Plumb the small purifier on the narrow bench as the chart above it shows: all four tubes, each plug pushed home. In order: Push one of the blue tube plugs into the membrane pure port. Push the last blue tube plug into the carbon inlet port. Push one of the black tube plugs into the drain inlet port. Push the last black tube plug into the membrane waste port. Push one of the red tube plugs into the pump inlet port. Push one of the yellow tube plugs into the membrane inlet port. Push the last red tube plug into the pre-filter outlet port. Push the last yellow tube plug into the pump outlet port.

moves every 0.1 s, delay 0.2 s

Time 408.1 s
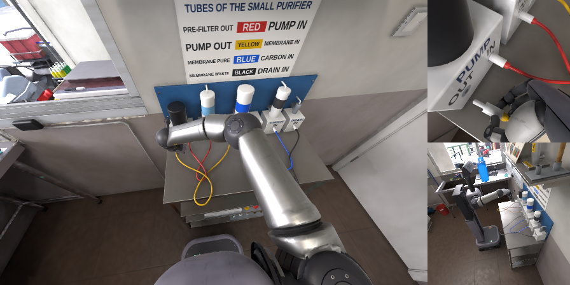C552 R452644352442573536580559511002t514528590i515548591m506538553r492535547e517564305 E492552

hold
hold
hold
Rt505517491r499501499
hold
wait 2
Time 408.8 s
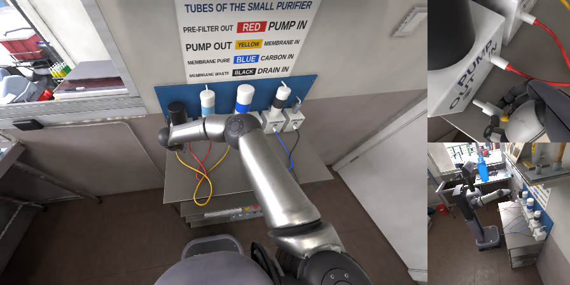C552 R452645352442573536580559511002t515528590i515548591m506538553r491536547e517565305 E492552

hold
hold
hold
hold
R500499502
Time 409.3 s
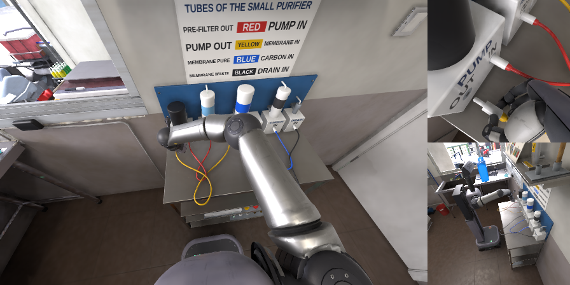C552 R452644352442573536580559511002t516528590i515548591m506538553r491536547e517565305 E492552

R500498505
R499498507
R499498507
R499499507
R499499505
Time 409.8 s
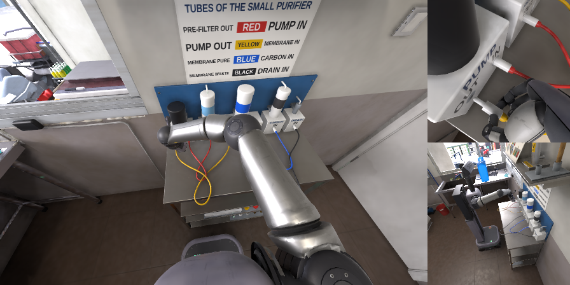C552 R452644355442573536580559511002t516528590i515548591m506538553r491536547e517566305 E492552

hold
hold
hold
R499498503501501500500
R499497506
R499497508500502500500
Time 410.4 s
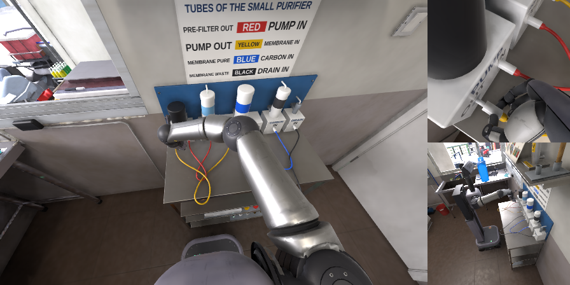C552 R452644356442573536580559511002t516528590i515548591m506538553r491536547e517567305 E492552

R499498510500502500500
R499499509500503500500
R499498509500503500500
R499497509501503500500
R498498510
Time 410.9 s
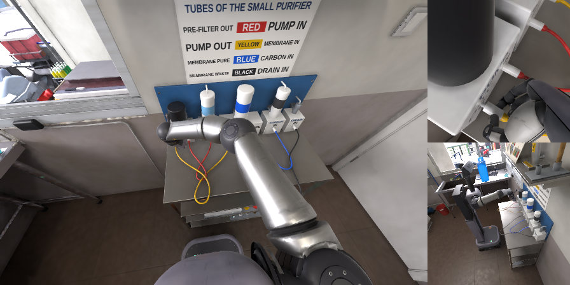C552 R451644359443573538581558508002t515528590i515548591m506538553r491536547e515569306 E492552

R498499510501502500500
R498499511
hold
R499499507500499500500
R500499504500497500500
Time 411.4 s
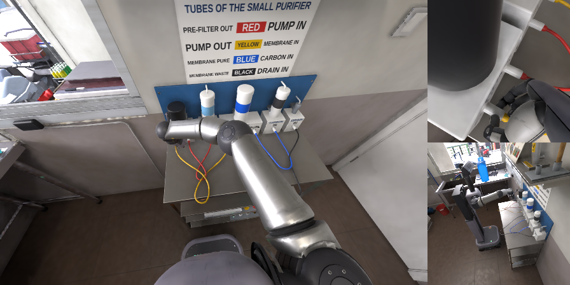C552 R451644361444573540581558507002t514528589i515548591m506538553r491536547e513570305 E492552

R501499501500495500500
R501499500
R500499501
hold
hold
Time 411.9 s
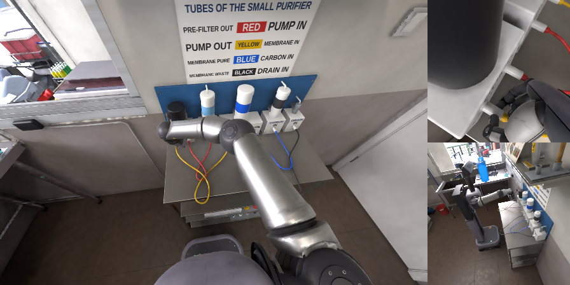C552 R451644360443573537581558510002t515528590i515548591m506538553r491536547e515569305 E492552

R499499499
R499499496
R499499496
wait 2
R499499497t501513494i503487492
Rt500505498i501495497
Rt500499500i500501500
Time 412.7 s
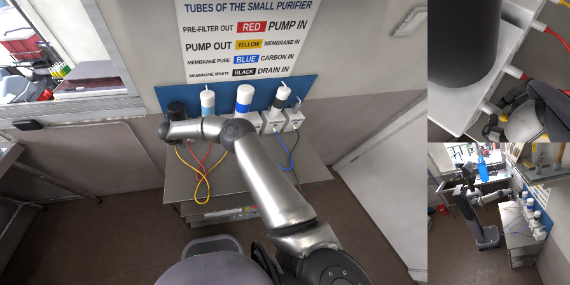C552 R451644359443573537581558510002t516528590i515548592m506538553r491536547e515568305 E492552

Rt500498500i500502500
R499500497t500496501i500502500
Rt500496500i500503499
Rt499493500i499509499m500499504r500499504
Rt499496500m500500505r501497505
Rt498498500i499505500m500500505r501498506
Rm500500505r501499506
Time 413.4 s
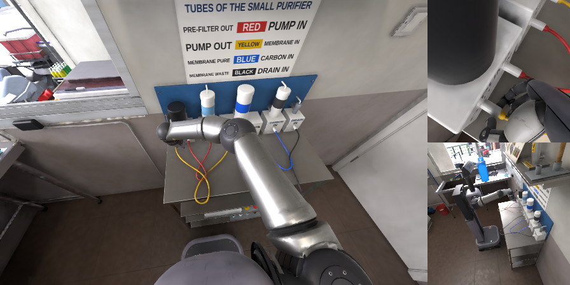C552 R451644359443573537581558510011t516522590i515554591m506538554r491536547e515568305 E492552

Rm500499504r500500506
Rm500499504r500500505
Rr499500504
hold
hold
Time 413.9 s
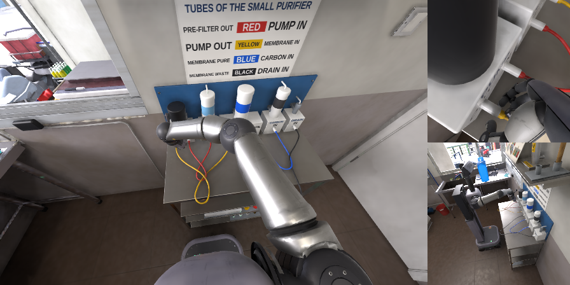C552 R451644359443573537581558510014t514520590i514559591m506536562r492533556e515568305 E492552

Rr500501501
R500500499
R503496497m499501501r500501500
R507490495
R515481490
R522473486r500500499
R533468484m500500499r500500498
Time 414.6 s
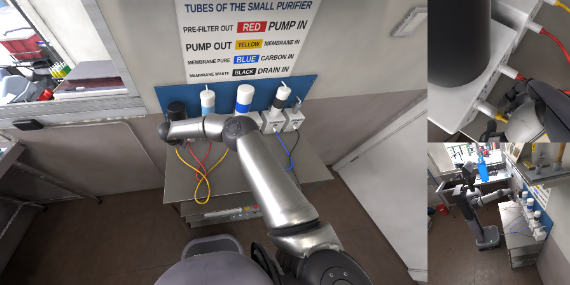C552 R453642357443573537581558510015t514520590i514559591m505537563r491534557e516567305 E492552

R543468483
R553474486e551464495
R558481488
R561488491
R562492493
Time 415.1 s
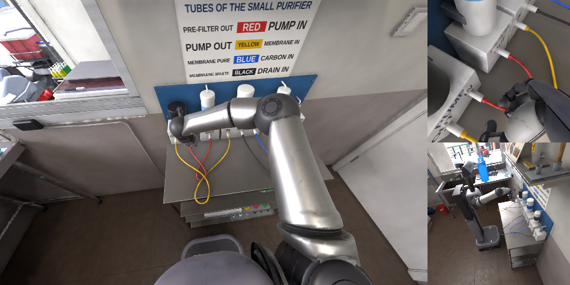C552 R472629351442573537580558511015t514520590i514559591m505537562r491534555e537549305 E492552

R562493494
R562494494
R562494494500500500500
R562495494
R562495495
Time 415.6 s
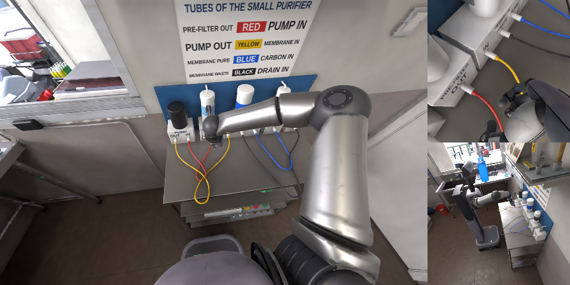C552 R497626348442573537580559510015t514520590i514559591m505537562r491534555e557544300 E492552

R561495495
R561494495
R561494494
R561494494
R561494494
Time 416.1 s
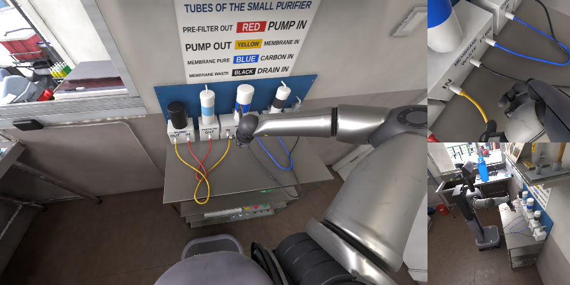C552 R527624346442572537580559511015t514520590i514559591m505537562r491534555e585546283 E492552

R561494495
R561495495
R556495495
R548496495e523548465
R535497497e514541476
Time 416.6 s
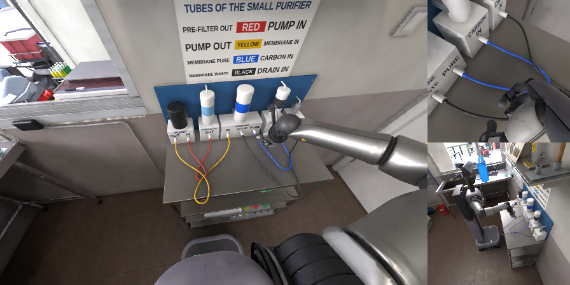C552 R554621344442572537580559511015t514520590i514559591m505537562r491534555e602560264 E492552

R524498498
R512499499
hold
hold
hold
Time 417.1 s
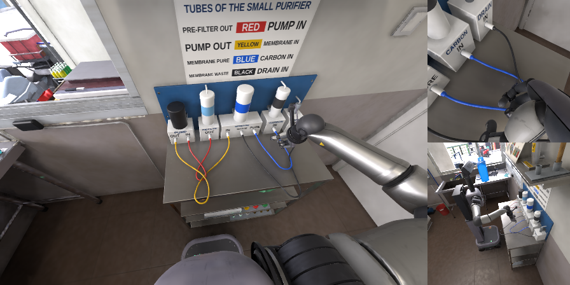C552 R565621343442573537580559511015t514520590i514559591m505537562r491534555e606572257 E492552

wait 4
R499500501
hold
hold
hold
R501498494
R504497487
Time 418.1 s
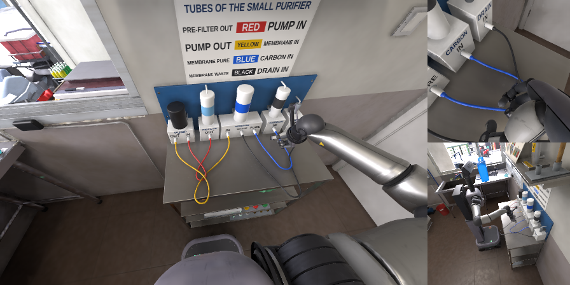C552 R565621343442573537580559511015t514520590i514559591m505537562r491534555e606571257 E492552

R509496476e503544475
R513495469e500551469
R515495466
R513495469
R510496476
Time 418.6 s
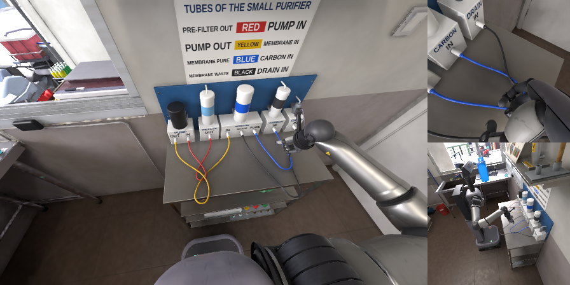C552 R568620335442573537580559511015t514520590i514559591m505537562r491534555e606584250 E492552

R506497484
R503498492
hold
hold
hold
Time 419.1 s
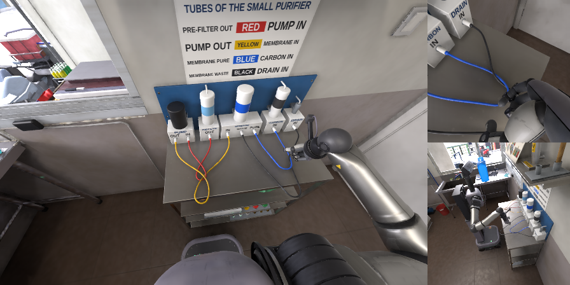C552 R572618327442573537580559511015t514520590i514559591m505537562r491534555e604596240 E492552

hold
hold
hold
hold
hold
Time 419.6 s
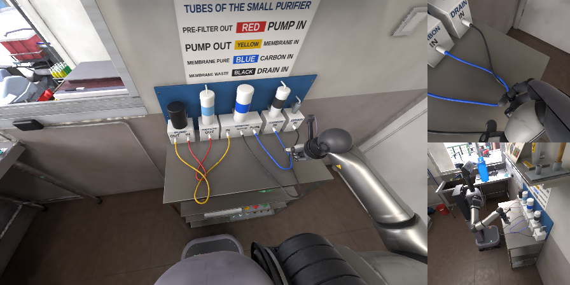C552 R572618327442573537580559510015t514520590i514559591m505537562r491534555e604596241 E492552

hold
hold
hold
hold
hold
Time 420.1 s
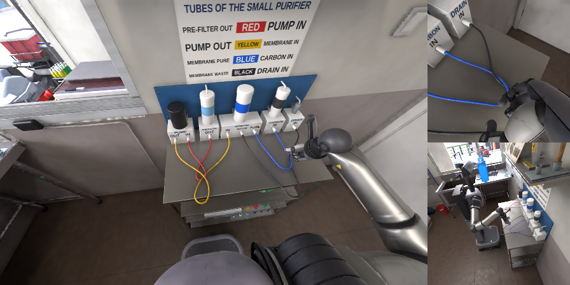C552 R572618327442573537580559510015t514520590i514559591m505537562r491534555e604596241 E492552

done
